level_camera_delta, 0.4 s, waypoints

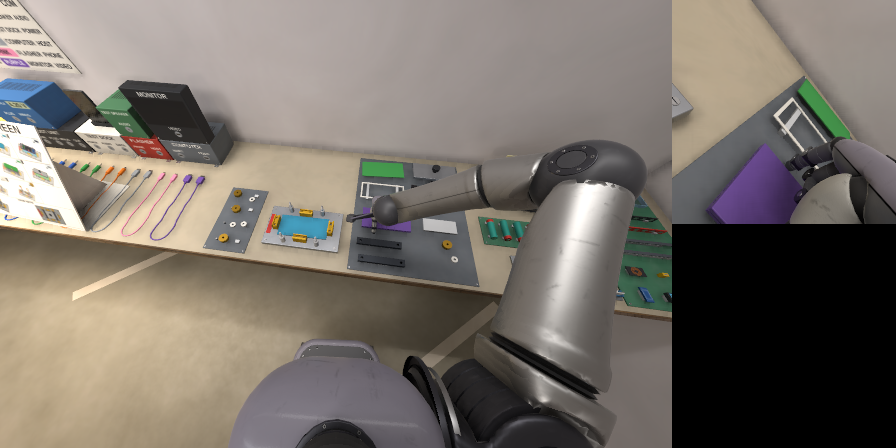R 120 585 391, 0 100 0, 14 0 99, 58, tips 12 -8 104, 12 87 104, 5 37 62, -8 34 55. Base. Head 2 58. Camera 598, 0 85 53, 100 0 0

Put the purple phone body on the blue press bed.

R476500504500500500499t500500500i500500501m500500500r500500500
